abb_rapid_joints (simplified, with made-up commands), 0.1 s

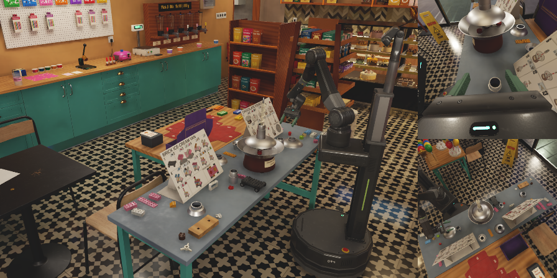R joints 45 47 94 51 77 36, 399 -159 190, 29 77 -57, 94 -35 0, 82. Torso joints 531. Base. Camera 262 2199 1093, 26 -87 -41, -96 -29 0
MoveAbsJ [44.8,47.0,94.3,50.6,76.6,35.8], v10, fine, tool0;
g_MoveTo 81.5;
Set_torso [531.2];
Set_base [0.0,0.0,0.0];

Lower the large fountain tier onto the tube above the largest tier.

MoveAbsJ [50.5,53.4,89.9,46.6,77.7,31.9], v400, fine, tool0;
Set_base [0.0,0.1,0.0];
